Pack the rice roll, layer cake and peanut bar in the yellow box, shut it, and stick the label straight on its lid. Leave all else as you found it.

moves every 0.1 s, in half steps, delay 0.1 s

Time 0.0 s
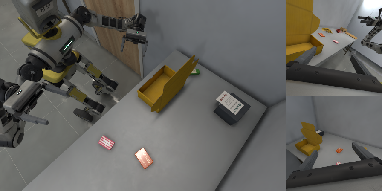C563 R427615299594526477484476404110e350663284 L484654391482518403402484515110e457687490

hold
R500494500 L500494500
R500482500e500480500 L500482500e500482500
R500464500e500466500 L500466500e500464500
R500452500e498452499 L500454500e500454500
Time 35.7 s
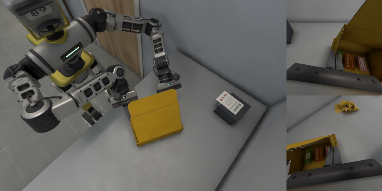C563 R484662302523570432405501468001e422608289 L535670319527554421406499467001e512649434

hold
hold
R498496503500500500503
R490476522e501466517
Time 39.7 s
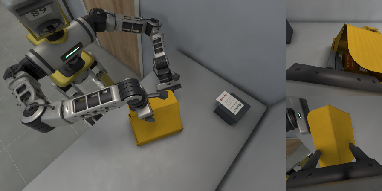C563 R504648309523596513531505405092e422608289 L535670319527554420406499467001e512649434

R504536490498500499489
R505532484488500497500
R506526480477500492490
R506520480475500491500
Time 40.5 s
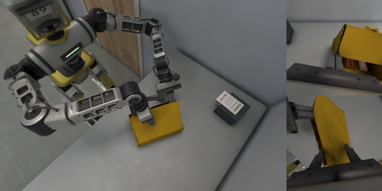C563 R506658304528596496531487406065e421611287 L535670319528554421406500467001e512649434

R500500500498500499487
hold
hold
hold
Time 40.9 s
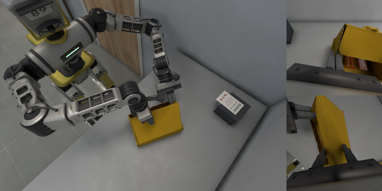C563 R506658304529596495531485406053e420610287 L535670319527555421406500467001e512649434

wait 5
R501502503
hold
R501502503502500501500
hold
hold
L500500500500500500510
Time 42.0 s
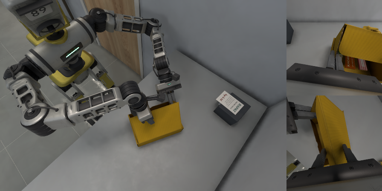C563 R506658304529596495531486406053e421610287 L535670319527554421406499467001e512649434

L500500500500500500508
hold
hold
L497502508500500500504
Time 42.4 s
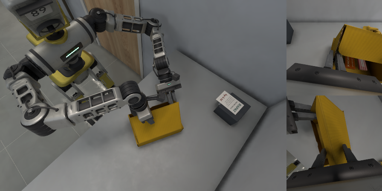C563 R505659304529596495531486406053e421610287 L535670319527554421406499467009e512649434

L489504536
R499504502498500499500 L492508557500500500504
R498510506490500496500 L516506557e493482552
R495518511484498495500 L539504544500500500505
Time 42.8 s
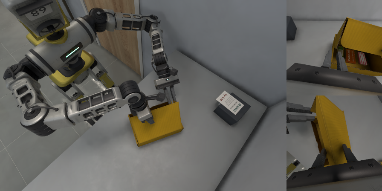C563 R505659305529595494531484406052e421610287 L534671328527554421406499467017e511648441

R495526516481498493500 L553498529498500503500
R494530517480500494500 L550494515493500507500
R494530517482500495500 L532482502485500516500
R494530517486500496500 L514472490478498524500
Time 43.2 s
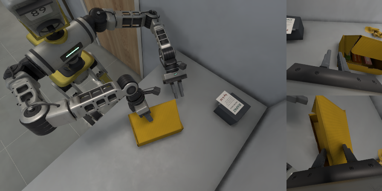C563 R504664308534592480530469410052e421609287 L544670333525552419406494467022e510645447

R493532519497500498500 L504468483477498525500
R492532521506500502503 L499470483477498525500
R492524523517500506500 L504468486474496526500
R493520522527500510514 L508470488474496526500
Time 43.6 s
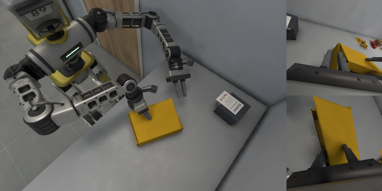C563 R503671312534591479530468410057e422611288 L545663330517541411410470469022e510646446

R494518517531500510500 L512470489475494524500
R494518513533500512507 L518472490475492524500
R496518510533500512500 L523470493473490523500
R498518506530500509504 L528474497474490522503
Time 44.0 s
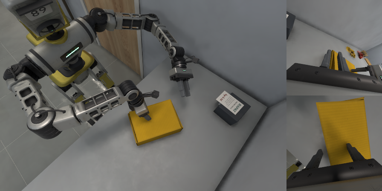C563 R501674316527596501532492406077e421616286 L548656327516526405419448472022e509649445

R500514504523500508500 L533476500476488523500
R499508502517500506500 L538480503476486523500
R500504500 L543486506476484523500
R500498500 L545492507478482524500
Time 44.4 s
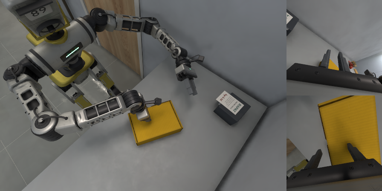C563 R501676316522596516532508406081e421622284 L556651328522511403432430476025e508654443

R500476500500502500500 L548498510480482523500
R500454496500510500494 L552502514480480523500
R500458488498522499500e491464499 L553506517482480524500
R500474481497532498489e492470497 L555512518485478524500
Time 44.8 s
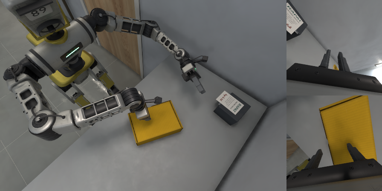C563 R501670316523596515527508404075e421619285 L567651330534502406450416480025e507657441

R500484478497536498500 L555522518487478525500
R501488479497536498495 L554530520487478527500
R501490479496534500500 L550538522489480529500
R498490480496534500494 L549540524490480527500
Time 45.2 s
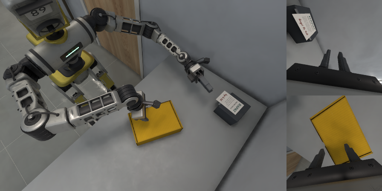C563 R501667312527596505500505400064e419614284 L579657334549501413471406482025e507658439

R498490480497536498500 L547548523492480528500
R500490478497536498494 L546554525493480529500
R500490478497536498500 L545556526495480530500
R498488480497536498494 L542554524496482528500
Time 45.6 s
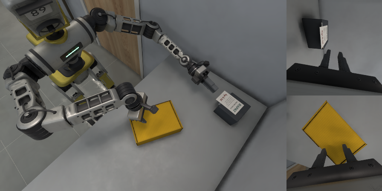C563 R501664307528596495474503404052e418611284 L589667339560508420494401486025e509656438

R498490480498534499500 L533542519496486521500
R498490480498534499495 L521532511498490515500
R497490479496536500500 L512516508499494509500
R496490481496536500494
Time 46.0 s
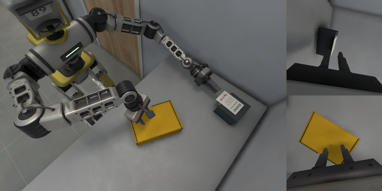C563 R501662302527595486449502414041e418608285 L595675343566515426510401488025e510653435

R497490482497534498500
R498490480497534498494
R497490479497536498500
R497490482497534498497
